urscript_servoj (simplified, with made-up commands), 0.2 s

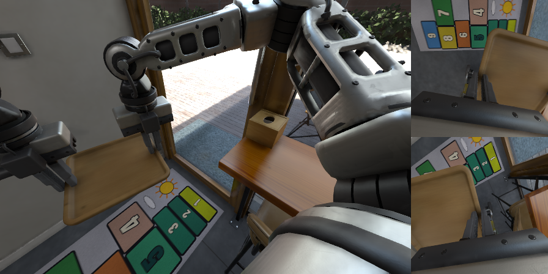R joints 118 29 -113 103 -67 77 67, 419 -97 140, 0 1 -100, 0 -100 -1, 10. L joints 91 31 -79 103 94 -100 73, 420 93 141, 0 -1 -100, 0 -100 1, 10. Torso joints 479. Base. Head -34 40. Camera 111 -48 412, 63 -43 -64, -56 -83 0
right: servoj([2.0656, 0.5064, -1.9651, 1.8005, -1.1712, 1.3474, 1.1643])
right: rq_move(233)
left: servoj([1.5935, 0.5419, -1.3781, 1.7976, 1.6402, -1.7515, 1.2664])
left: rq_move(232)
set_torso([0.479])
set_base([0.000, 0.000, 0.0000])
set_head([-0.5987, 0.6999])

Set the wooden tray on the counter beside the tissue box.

right: servoj([2.0680, 0.5026, -1.9648, 1.7983, -1.1698, 1.3528, 1.1636])
right: rq_move(255)
left: servoj([1.5963, 0.5369, -1.3804, 1.7964, 1.6392, -1.7557, 1.2721])
left: rq_move(255)
set_base([0.001, 0.000, -0.0975])
set_head([-0.6003, 0.6998])
